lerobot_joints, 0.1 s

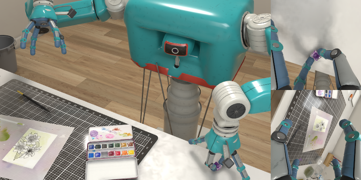R joints 55 65 0 123 85 -98 67, 472 -279 206, 54 37 -76, 84 -28 46, 124, tips 0 -69 124, 68 0 123, 0 68 123, -68 0 123. L joints 88 72 -77 107 -83 83 33, 474 294 15, -2 0 -100, 94 -34 -1, 15, tips 0 14 123, 95 0 110, 0 -15 124, -94 0 110. Torso joints 249. Camera 1056 403 662, -69 -42 -59, -52 86 -1
{"right_j1.pos": 55.1, "right_j2.pos": 65.0, "right_j3.pos": -0.1, "right_j4.pos": 123.0, "right_j5.pos": 84.9, "right_j6.pos": -98.1, "right_j7.pos": 67.1, "right_grip.pos": 98, "right_thumb_x.pos": 0.0, "right_thumb_y.pos": -69.0, "right_thumb_z.pos": 123.6, "right_index_x.pos": 68.3, "right_index_y.pos": 0.0, "right_index_z.pos": 123.4, "right_middle_x.pos": 0.0, "right_middle_y.pos": 68.4, "right_middle_z.pos": 123.4, "right_ring_x.pos": -68.4, "right_ring_y.pos": 0.0, "right_ring_z.pos": 122.9, "left_j1.pos": 88.2, "left_j2.pos": 72.3, "left_j3.pos": -76.9, "left_j4.pos": 106.9, "left_j5.pos": -82.9, "left_j6.pos": 83.4, "left_j7.pos": 33.3, "left_grip.pos": 12, "left_thumb_x.pos": 0.0, "left_thumb_y.pos": 13.7, "left_thumb_z.pos": 123.5, "left_index_x.pos": 95.2, "left_index_y.pos": 0.0, "left_index_z.pos": 109.6, "left_middle_x.pos": 0.0, "left_middle_y.pos": -14.8, "left_middle_z.pos": 124.0, "left_ring_x.pos": -94.2, "left_ring_y.pos": 0.0, "left_ring_z.pos": 110.4, "t1.pos": 249.1}

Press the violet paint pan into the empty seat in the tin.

{"right_j1.pos": 55.1, "right_j2.pos": 65.0, "right_j3.pos": -0.1, "right_j4.pos": 123.0, "right_j5.pos": 84.9, "right_j6.pos": -98.1, "right_j7.pos": 67.1, "right_grip.pos": 99, "right_thumb_x.pos": 0.0, "right_thumb_y.pos": -69.0, "right_thumb_z.pos": 123.6, "right_index_x.pos": 68.7, "right_index_y.pos": 0.0, "right_index_z.pos": 123.3, "right_middle_x.pos": 0.0, "right_middle_y.pos": 68.7, "right_middle_z.pos": 123.3, "right_ring_x.pos": -68.3, "right_ring_y.pos": 0.0, "right_ring_z.pos": 122.9, "left_j1.pos": 88.2, "left_j2.pos": 72.3, "left_j3.pos": -76.9, "left_j4.pos": 106.9, "left_j5.pos": -82.9, "left_j6.pos": 83.3, "left_j7.pos": 33.3, "left_grip.pos": 1, "left_thumb_x.pos": 0.0, "left_thumb_y.pos": 11.6, "left_thumb_z.pos": 122.4, "left_index_x.pos": 96.1, "left_index_y.pos": 0.0, "left_index_z.pos": 108.8, "left_middle_x.pos": 0.0, "left_middle_y.pos": -10.9, "left_middle_z.pos": 121.8, "left_ring_x.pos": -95.9, "left_ring_y.pos": 0.0, "left_ring_z.pos": 108.8, "t1.pos": 249.1}
